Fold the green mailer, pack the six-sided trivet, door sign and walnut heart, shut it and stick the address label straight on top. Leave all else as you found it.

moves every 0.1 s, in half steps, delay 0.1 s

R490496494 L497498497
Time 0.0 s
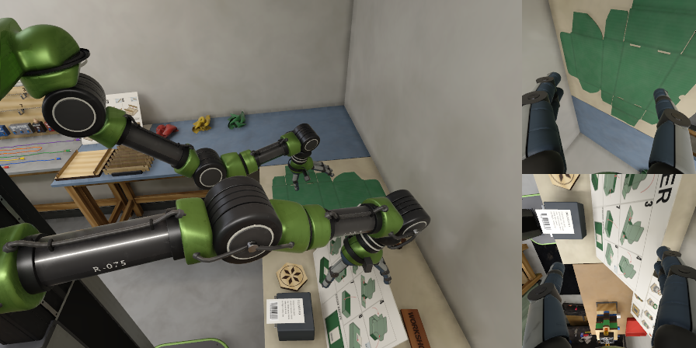C540 R542674349500600500600500509126t500425646i512574647m488574647e482586323 L531698472543588520411545496126t500575645i512426647m488426647e442640427

hold
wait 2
L497496497
hold
R488496495
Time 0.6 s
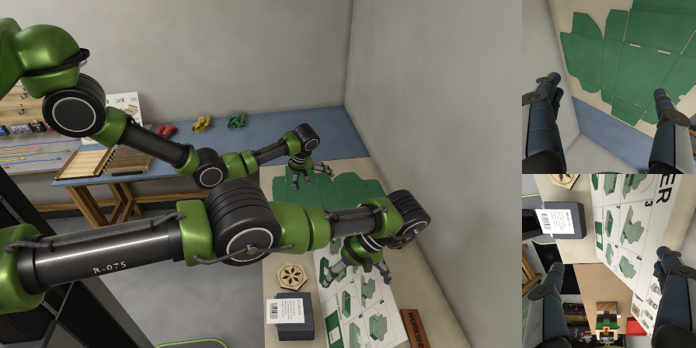C540 R542674349500600500600500509126t500425646i512574647m488574647e482587323 L532698472543588520411545496126t500575645i512426647m488426647e442640427

hold
hold
hold
hold
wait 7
R493496496501500496500t500501500i500499500m500499500 L497498492500502500500t500499500i500501500m500501500
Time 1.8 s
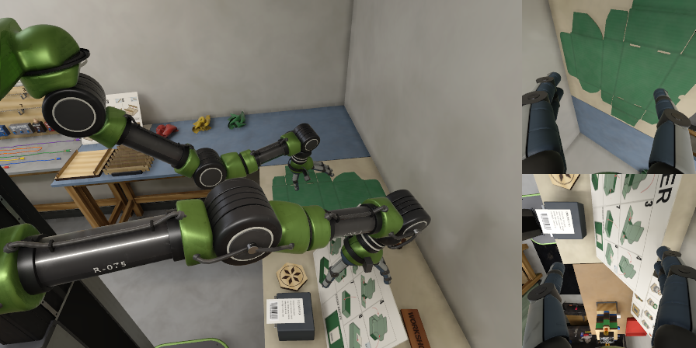C540 R542674349500600500600500509126t500425646i512574647m488574647e482587323 L531698472543588520411545496126t500575645i512426647m488426647e442640427

R520498504505500486500t500509500i500491500m500491500 L496496456498512499500t500491500i500509500m500509500
R548498515511500472500t500512500i500488500m500488500e484572494 L495496418497524497500t500488500i500512500m500512500
R565494520515500462500t500511500i500489500m500489500e473612492 L494494388497534497500t500489500i500511500m500511500
R565488520516502458500t500510499i500490499m500490499 L492496376497538497500t500489500i500511500m500511500
R556478518516502455500t500511500i500489500m500489500 L493496374495540496500t500489500i500511500m500511500
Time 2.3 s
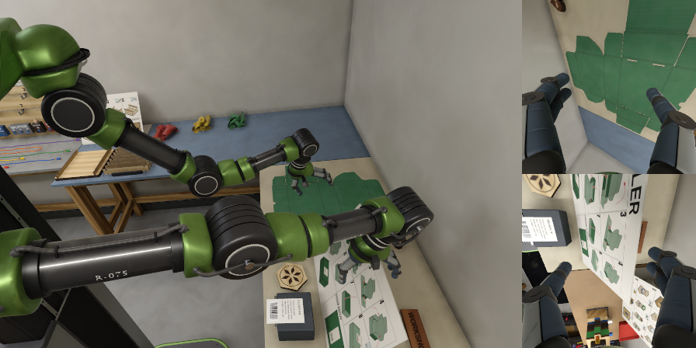C540 R551674353514599505599485508107t500437646i512561647m488561647e480595323 L531698459546588513411546507108t500563646i512438647m488438647e439644422

R548468515515500452500t500511500i500489500m500489500 L493496374494540498500t500489500i500511500m500511500
R529470509515500452500t500512500i500488500m500488500 L492494376494540498500t500489500i500511500m500511500
R504478501517500454500t500511498i500489497m500489497 L493494374494538498500t500489498i500511497m500511497
R468494488516500455500t500511493i500489492m500489492 L492496376494538498500t500489494i500511493m500511493
R436510476516500458500t500512487i500488486m500488486 L493496377495538496500t500488488i500512487m500512487
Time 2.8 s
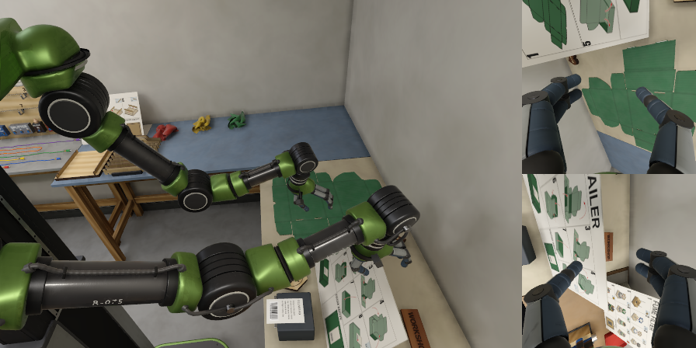C540 R559670356544588516589454505073t500454645i512544645m488544645e469620319 L531697433549587496418548530074t500546645i512455646m488455646e433650413

R410528466512500468500t500509492i500495496m500495496 L493496377495538496500t500490490i500507494m500507494
R398544461507500480500t500509498i500495499m500495499 L496494377495538496500t500491498i500506499m500506499
R395556461504500490500t500503494i500497495m500497495 L495496376494540498500t500497494i500503494m500503494
R395564461t500505498i500495497m500495497 L496496374494540498500t500496499i500504498m500504498
R396568464500500500500t500497497i500501497m500501497 L496496374494540498500t500503497i500499497m500499497
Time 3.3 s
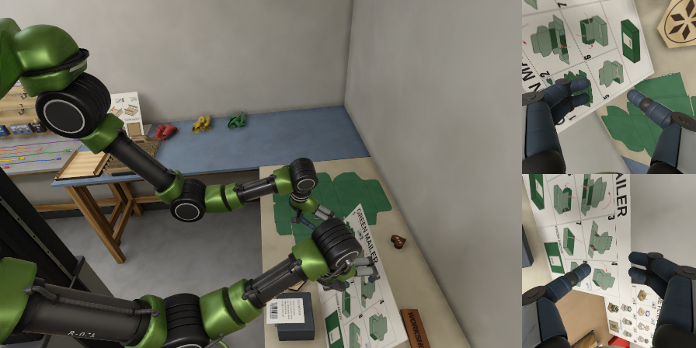C540 R541678349559578521579439501048t500467634i512533635m488533635e445647310 L530697407548585480430551550048t500533634i512468635m488468635e430652405

R395566461t500500499i500500499m500500499 L496496374494538498500t500499499i500500499m500500499
R399550457497500500500t500507497i500495498m500495498 L496494374494538498500t500493497i500505498m500505498
R403532452494500495500t500500499i500501500m500501500 L496494374494540498500t500500499i500499500m500499500
R407520448491502492500t500504498i500497499m500497499 L495496376495540496500t500496498i500503499m500503499
R409514446489502491500t500496498i500502497m500502497 L495496376495540496500t500504498i500498497m500498497
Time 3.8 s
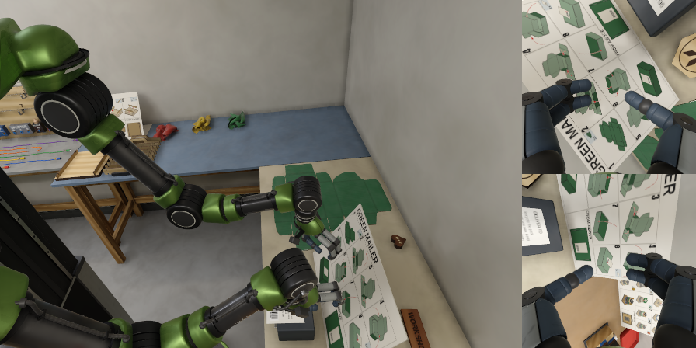C540 R521689340561577519578438502044t500470631i512531633m488531633e424659303 L530696380541584464447554565044t500530632i512469634m488469634e430652398

R409512446489502491500i500501497m500501497 L495496376495538496500i500499497m500499497
R409512446491500489500t500497499 L496496374494538498500
R410512445491500489500 L496496374494538498500
R410512445491502489500 L495496373494540498500
R410512445491502489500 L496496374494540498500
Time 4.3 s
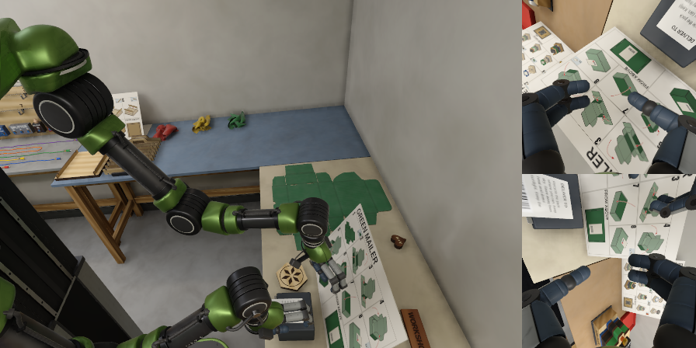C540 R502692329566574514574433506048t500467629i512532631m488532631e402664295 L530695354531581451468558575048t500533630i512468631m488468631e434649391

R411512446491502489500 L496496374494540498500
R434508460 L496494374495538496500
L496494377495536496500
L497496409497528497500
L497498449
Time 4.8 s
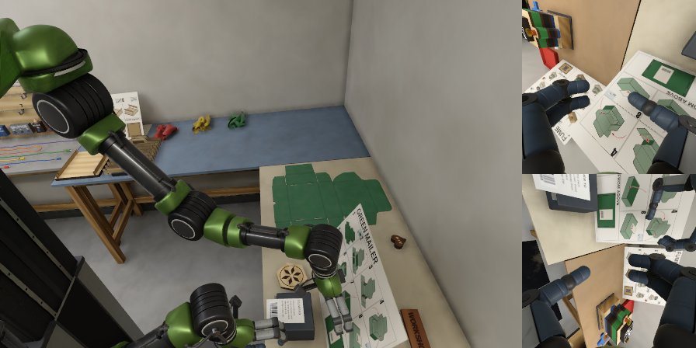C540 R489693321570570510570429509048t500467629i512532631m488532631e383663289 L529695328517579441491561579048t500533630i512468631m488468631e440643381

L497500482
hold
hold
hold
hold
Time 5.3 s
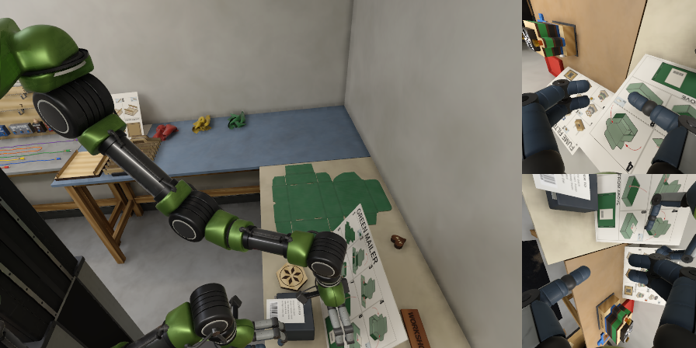C540 R489693321570571510570429509048t500467629i512532631m488532631e382663288 L529695325515579440495561579048t500533630i512468631m488468631e442641378

hold
R497500495 L498498496
hold
hold
R497500497
hold
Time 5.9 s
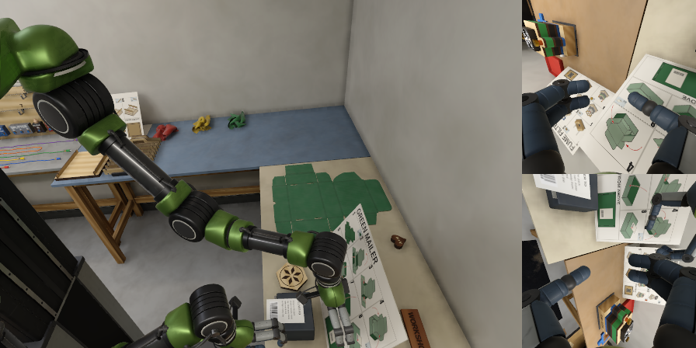C540 R489693321570571510570429509048t500467629i512532631m488532631e382663288 L529694324515579440495561579048t500533630i512468631m488468631e442641378

hold
B500501500
B500505500
B501511499
B502519498
B502526497
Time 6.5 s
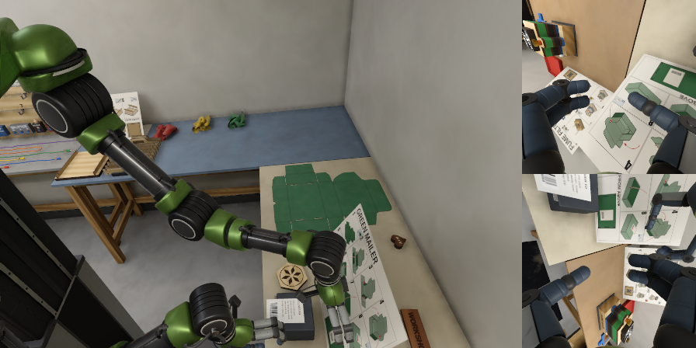C540 R488694322570570510570429508048t500467629i512532631m488532631e382663290 L529694326515579440495561579048t500533630i512468631m488468631e442640380

B503532497
B504537497
B504543496
B504547496
B505551496
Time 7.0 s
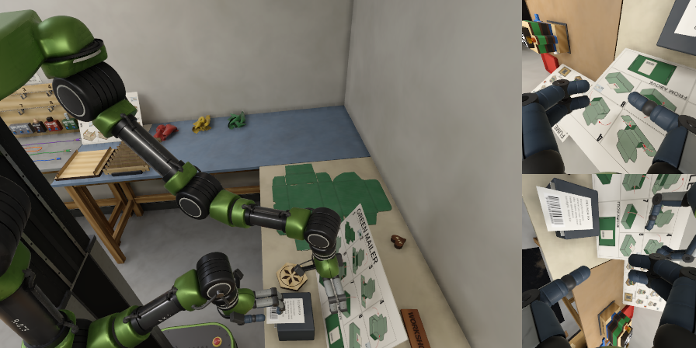C540 R489694342570571509570429508048t500467629i512532631m488532631e382663308 L529695345514579440496561579048t500533630i512468631m488468631e442640397

B505556495
B505560495
B506563495
B506566495
B506568495
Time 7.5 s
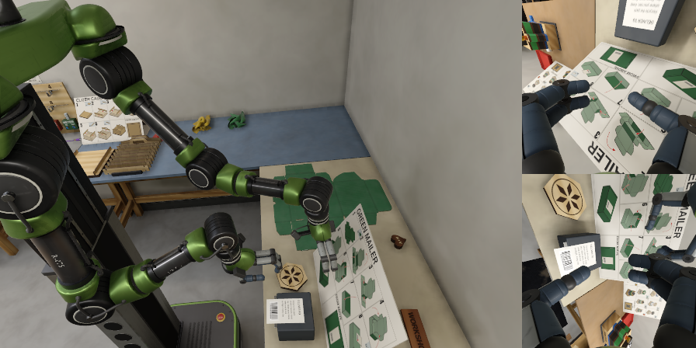C540 R489694371570571508570429506048t500467629i512532631m488532631e382663339 L529694374513579440498561579048t500533630i512468631m488468631e444640427

B506569494
B507571494
B507572494
B507571494
B506570494
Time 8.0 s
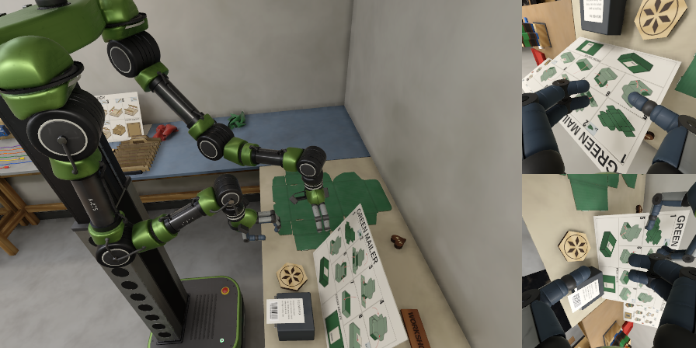C540 R489694408571571506570429505048t500467629i512532631m488532631e382663378 L530694409512579439499561579048t500533630i512468631m488468631e446640464

B506569495
B506568495
B506565495
B506562495
B506559495
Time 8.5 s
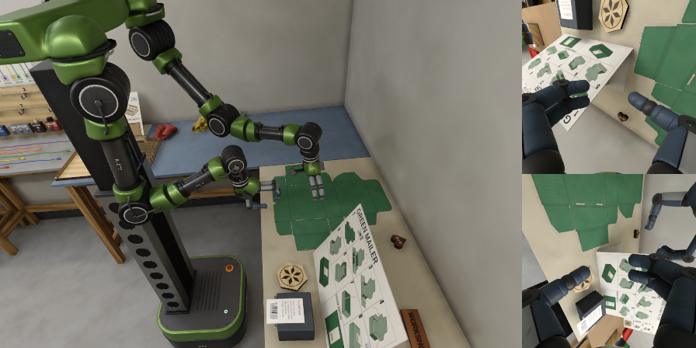C540 R491693443571571504570429504048t500467629i512532631m488532631e383663415 L532694443510579439501561579048t500533630i512468631m488468631e448640500

B505555495
B505550496
B504546497
B503541497
B503535497
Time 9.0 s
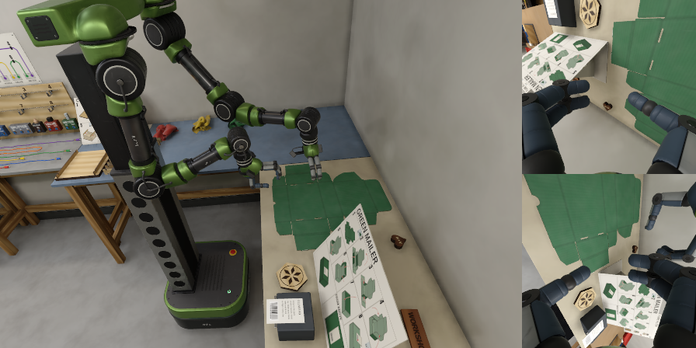C540 R493694469571571503571429503048t500467629i512532631m488532631e384663444 L534695469509579439502561579048t500533630i512468631m488468631e451640528

B503529497
R498500496500500500500 B502523498
B501517499
B501510499
hold
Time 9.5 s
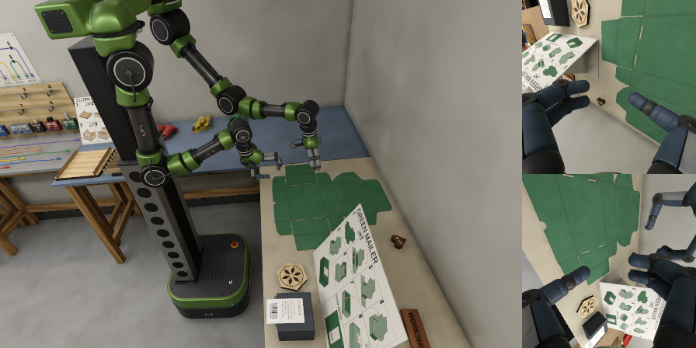C540 R494694482571571503571429502048t500467629i512532631m488532631e385663459 L534695481509578439503561579048t500533630i512468631m488468631e453640542

hold
hold
hold
hold
hold
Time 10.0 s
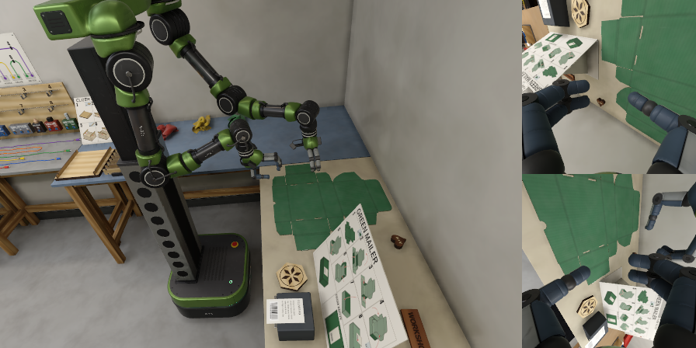C540 R494694481571571503571429502048t500467629i512532631m488532631e385663460 L534695480509579439503561579048t500533630i512468631m488468631e453640543

hold
R497506503e503508500 L497506503e503506500
R497520500e503522500 L497520500e503520500
R497538500e502538501 L497538500e503536500
R497554500e500548500 L497554500e503546500
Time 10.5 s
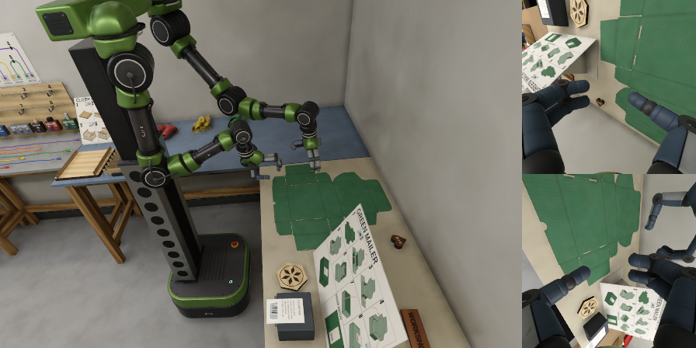C540 R494696481571571503571429502048t500467629i512532631m488532631e385664460 L534697481509579439503561579048t500533630i512468631m488468631e453641543

R499562502e500552500 L499560502e503550500
R499562502e500554500 L499560502e503552500
R499556502e502554501 L499556502e503552500
R499552502e502554501 L497552503e501552498
R497552500e502554501 L496552502e501552498
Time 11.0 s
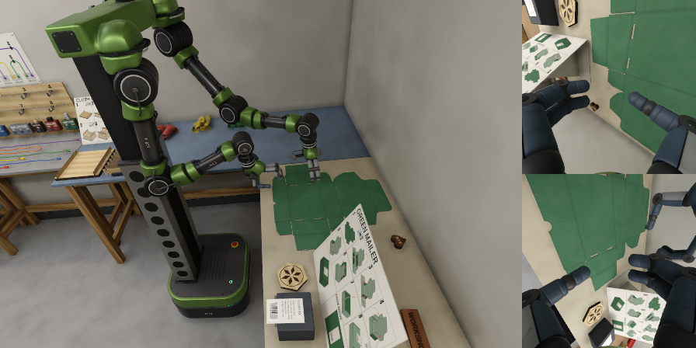C540 R494708481571571503571429502048t500467629i512532631m488532631e385675460 L534709481509579439503561579048t500533630i512468631m488468631e453652543

R497552500e503554500 L496550502e501552498
R496552502e503554500 L497550500e503552500
R497550503e503554500 L499550502e503552500
R497544503e504554501 L499544502e503552500
R499530502e507548501 L499530502e503544500
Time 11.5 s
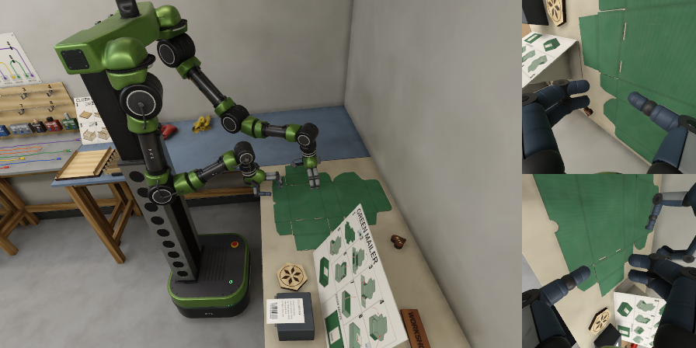C540 R494719481571571503571429502048t500467629i512532631m488532631e385686460 L534720481509579439503561579048t500533630i512468631m488468631e453663543

hold
hold
hold
hold
R493534505 L492534506
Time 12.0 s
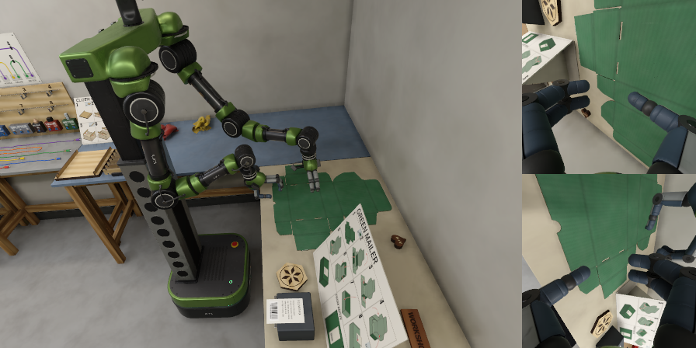C540 R494722481571571503571429502048t500467629i512532631m488532631e385692460 L534723481509579439503561579048t500533630i512468631m488468631e453669543

R489566509 L488566511
R484592512499498502500 L484592512500498500500
R482594511 L484594512
R488576508 L486584509
R493552505 L491572508
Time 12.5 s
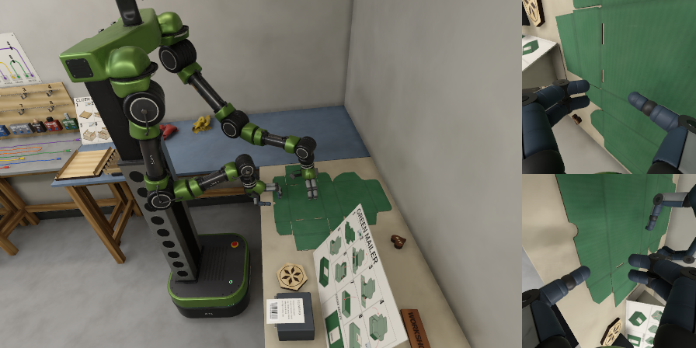C540 R492736483570571503571430503048t500467629i512532631m488532631e382691459 L532737482509579439502561579048t500533630i512468631m488468631e452670544

R497536503 L496560505
R499530502 L497552503
R502528501 L497536500
R503526500
R503518500 Lt500510505
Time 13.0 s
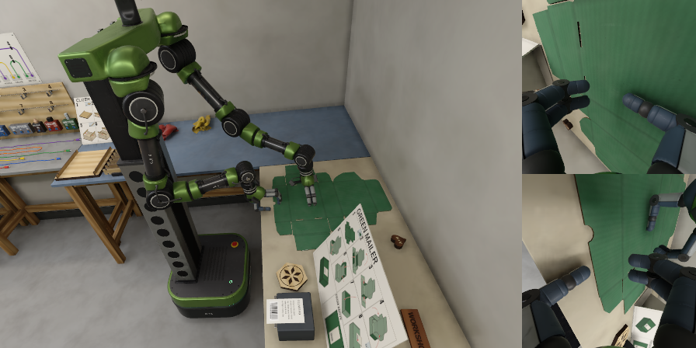C540 R491744483570571503571430503048t500467629i512532631m488532631e382691459 L532746484510579440503561580040t500525625i512468631m488468631e454668543

Lt500513507
Rt500497502 Lt500515508
Rt500496502 Lt500517508
Rt500495503 Lt500519509
Rt500494503 Lt500520509
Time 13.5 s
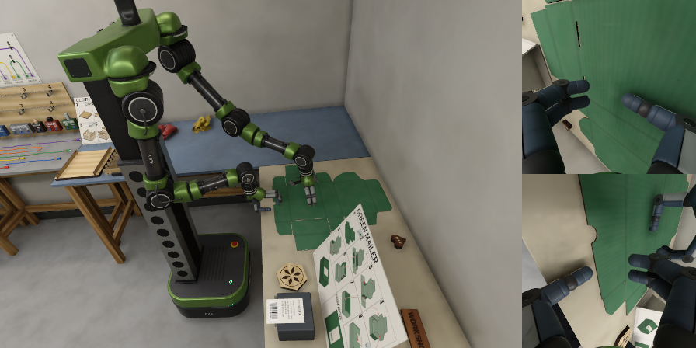C540 R491745483570571503571430503045t500471628i512532631m488532631e382691459 L532746484510580440502560580040t500525625i512468631m488468631e454668543

R510506498t500493503 Lt500522509
R521506497t500492503 Lt500523508
R533504499t500492503 Lt500524508
R541504499t500492503 Lt500524507
R535504499t500492503 Lt500524506
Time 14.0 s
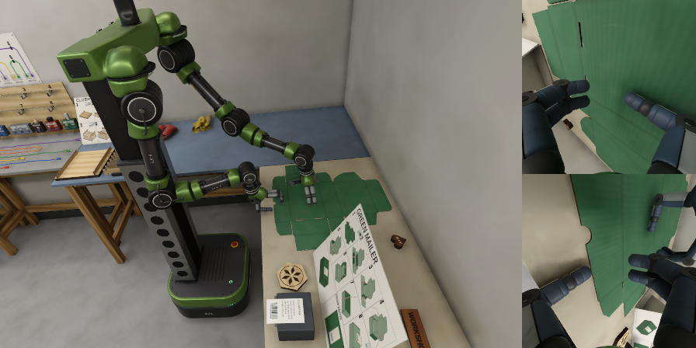C540 R494745483570571503571430503047t500469629i512532631m488532631e384691459 L532746483510580441503559580043t500528628i512468631m488468631e454667542

R525506498t500492503 Lt500524506
R520506499 Lt500525506
R518506497
R518502497 Lt500525505
R517494499t500497504
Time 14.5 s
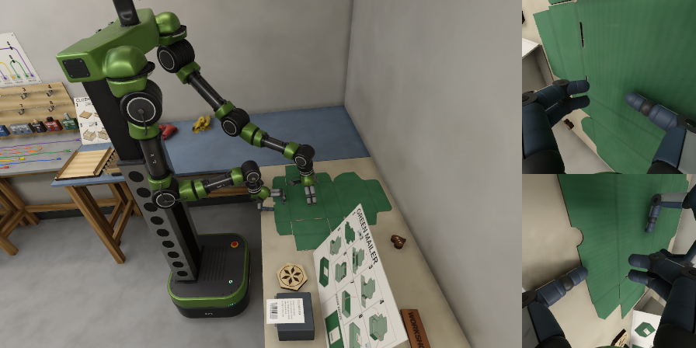C540 R496744483569572503572431503051t500464629i512532631m488532631e387692460 L532745483511580441503559580045t500530628i512468631m488468631e454667542

R517486499500500494500t500498503 Lt500525505
R517480499499500492500t500501503 Lt500525505
R515478498499500489500t500504501 Lt500526505
R514472499500500484500t500507500
R514474499500500484500t500510498
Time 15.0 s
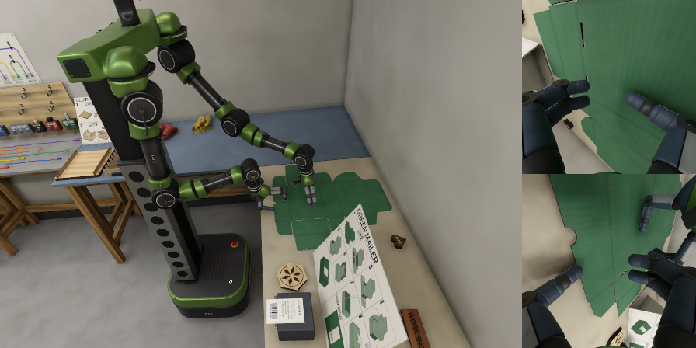C540 R497741483571570503570429503058t500457633i512532631m488532631e387692460 L532745483511580441503559580046t500531628i512468631m488468631e454667542

Rt500512497
Rt500514497
Rt500515496
Rt500515496
Rt500514496
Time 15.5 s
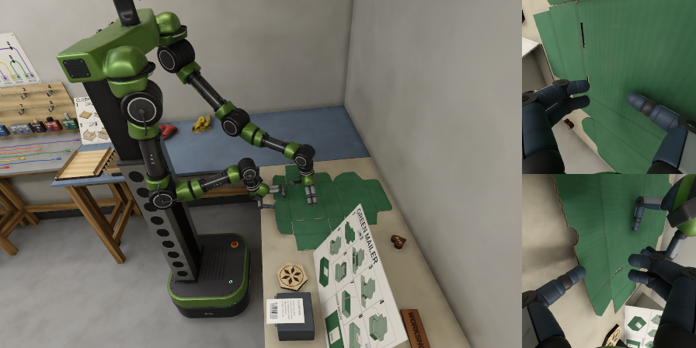C540 R496738483574567503567426503053t500462631i512532631m488532631e385692460 L533745483511580441503559580047t500531628i512468631m488468631e454667542

Rt500513497
R520492502501500493500t500512498
R525480498501498487500
R531472498502498483500
R537468498500498484500 Lt500525504
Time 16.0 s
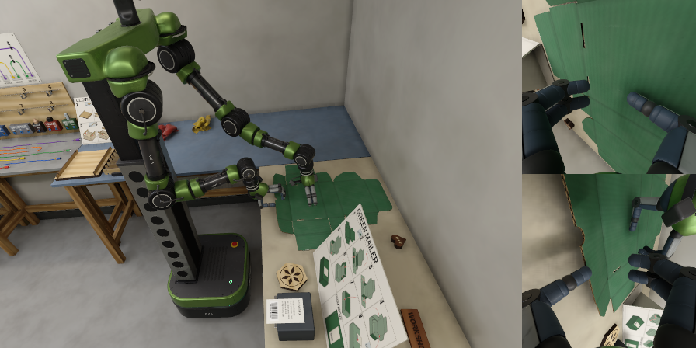C540 R497736483576565503565424503045t500470628i512532631m488532631e384691459 L533745483511580441503559580047t500532628i512468631m488468631e455667542

R543470500t500505501
R545474500t500501502
R541478502500500503500t500494502
R538480502t500492502 Lt500526505
R528474501500500506500t500492501
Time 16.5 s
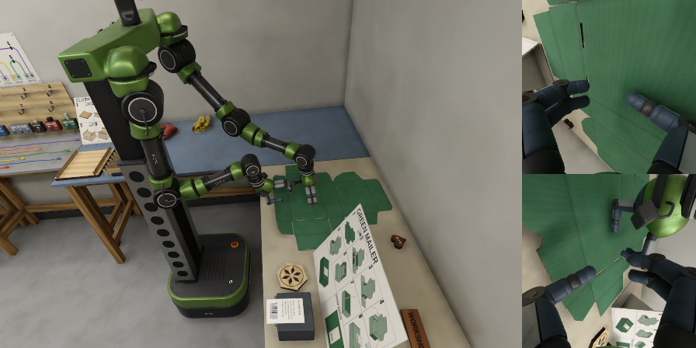C540 R505730483579562504562421503042t500473629i512532631m488532631e388692461 L533745483510580441503559580046t500531627i512468631m488468631e454667542

R508462499500500503500
R483466498t500501500
R456488499500500503500t500507498i500496499m500496499
R440516498t500503500i500497500m500497500
R435534499500500503500t500504498i500496499m500496499
